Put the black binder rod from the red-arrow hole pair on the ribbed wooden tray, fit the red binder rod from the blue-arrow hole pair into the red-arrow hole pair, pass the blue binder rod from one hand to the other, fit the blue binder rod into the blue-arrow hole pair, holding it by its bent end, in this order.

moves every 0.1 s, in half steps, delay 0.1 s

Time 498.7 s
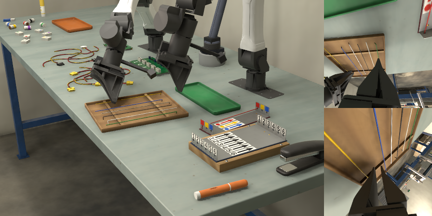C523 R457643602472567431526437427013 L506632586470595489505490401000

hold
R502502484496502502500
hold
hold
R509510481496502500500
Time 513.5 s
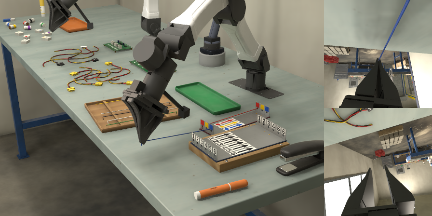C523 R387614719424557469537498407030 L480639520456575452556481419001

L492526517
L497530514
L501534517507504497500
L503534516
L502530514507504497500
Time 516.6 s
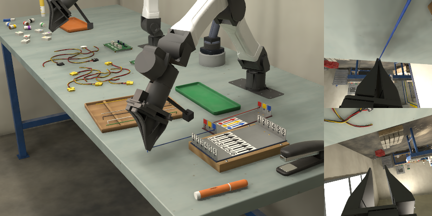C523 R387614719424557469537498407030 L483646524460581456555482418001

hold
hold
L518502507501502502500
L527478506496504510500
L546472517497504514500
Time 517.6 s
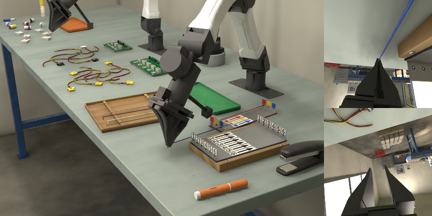C523 R387614719424557469537498407030 L498647532457581460555488418001

L566486552502506510500
L569486551502506510500
L570484546502506510500
L568486543502506510500
L559486536501504508500
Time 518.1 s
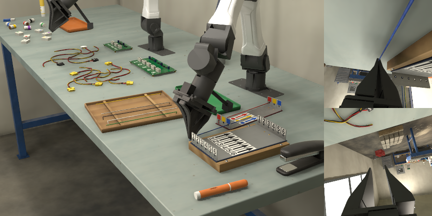C523 R387615719424557469537498407030 L512649543456582464556494417001

L547488528
L529488518
L513488510496504506500
hold
hold
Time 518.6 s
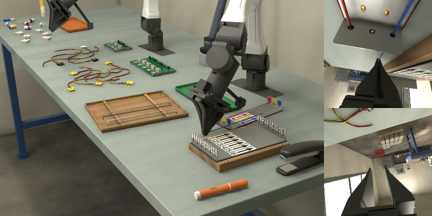C523 R387615719424557469537498407030 L520649548454582466556497417001

L497486499495504504523
hold
hold
L499488498
L499488498496502502500
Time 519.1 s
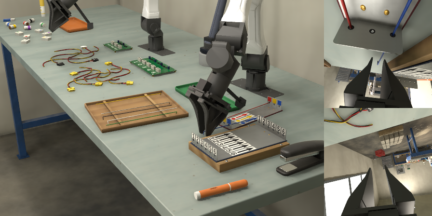C523 R387615719424557469537498407030 L520649548454582467555497417024

L503494503502502495500
L509502507507502486500
L514508512515500479500
L518512512518500471500
L517516515524500464500
L519516520530502457500
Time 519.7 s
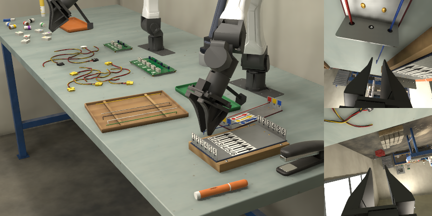C523 R387615719424557469537498407030 L521648548459586470556497417024

L521512524532500454500
L520504522532496454500
L521500524532496454500
L522500526534496453500
L519500524533496455500
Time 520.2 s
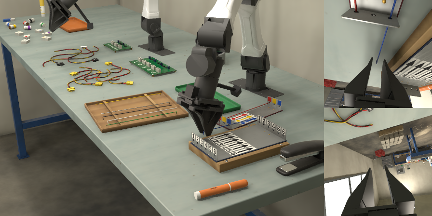C523 R387615719424557469537498407030 L520648548478596482555497416024

L518500523530498459500
L516500522527498462500
L512500519523498468500
L507502510518498475500
L504506505512498482500
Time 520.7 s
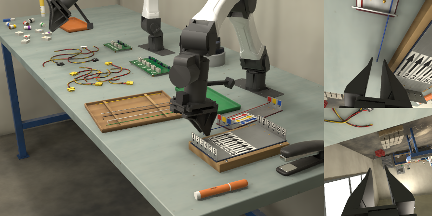C523 R387615719424557469537498407030 L520647548496600495554498416024

L504506505
hold
hold
hold
hold
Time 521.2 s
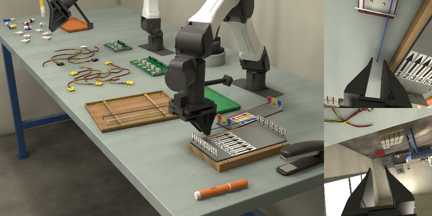C523 R387615719424557469537498407030 L521646548501600499555498416024

hold
L497508499500500496476
hold
hold
hold
L499508498
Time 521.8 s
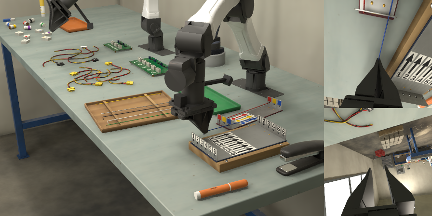C523 R387615719424557469537498407030 L521646549501600499554498416001

L510498498497496499500
L521488498494494501500
L531486502493496499500
L536488509495498498500
L539488510497500497500
L536490509497500497500
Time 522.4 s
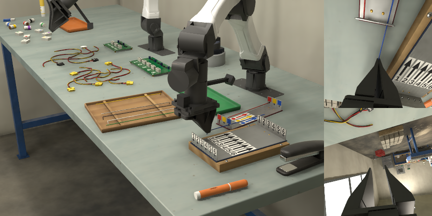C523 R387615719424557469537498407030 L524647550503600499556498417001

L534490507497500497500
L533490510
L533490510496500495500
L533490512
L535490511496500495500
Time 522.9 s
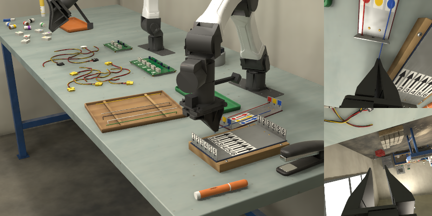C523 R387615719424557469537498407030 L530647554505600501557498418001

L536490513497500497500
L536490513498500496500
L533490512498500496500
hold
L518490501
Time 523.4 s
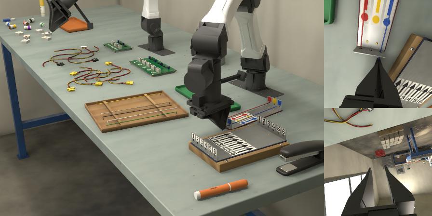C523 R387615719424557469537498407030 L535648557508600503557498418001

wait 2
L510490493494500501500
L510492493
L513492495492500501500
L514492496
L513492499495500504500
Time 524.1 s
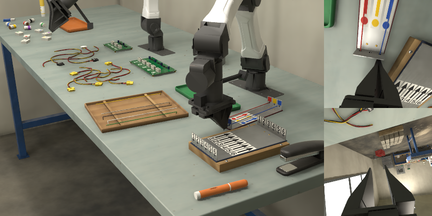C523 R387615719424557469537498407030 L536648558508600503557498418001

L510494502496500506500
L509494505497500508500
L509494505
L509494507
L509494507496502506500
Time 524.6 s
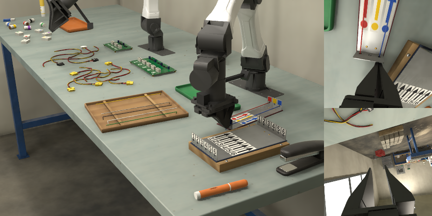C523 R387615719424557469537498407030 L537648559506600502558498419001

L509494505
hold
L505494502
hold
hold
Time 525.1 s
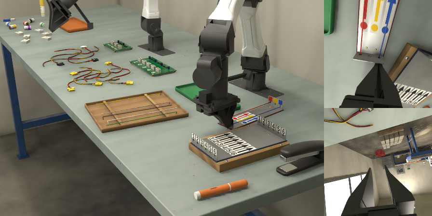C523 R387615719424557469537498407030 L538648559505600501558498419001

L501500502501500497500
L499504503503498492500
L499506503505498491500
L498506501506498489500
L499508498
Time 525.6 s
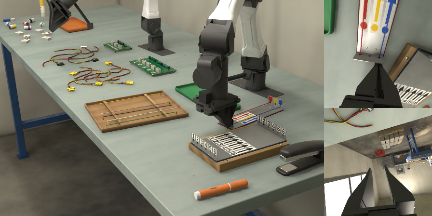C523 R387615719424557469537498407030 L538647560505600501558498418001

L498506496
L503498492498498496500
L506492489494500501500
L507492491493500505500
L505492496492500508500
L506492499493500509500
